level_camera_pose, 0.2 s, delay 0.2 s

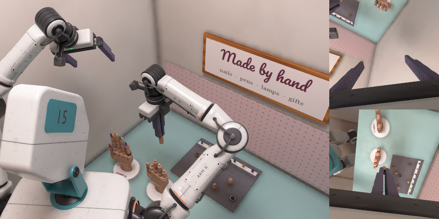R -65 800 738, 1 100 0, 62 0 78, 6. L -281 551 862, 15 82 55, -99 15 4, 128. Base. Camera 1930, -4 68 73, 100 6 0
R484700434501600500562500578006 L430638466515582555401515504128 B500500500

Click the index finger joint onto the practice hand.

R473712431500600500566500575000
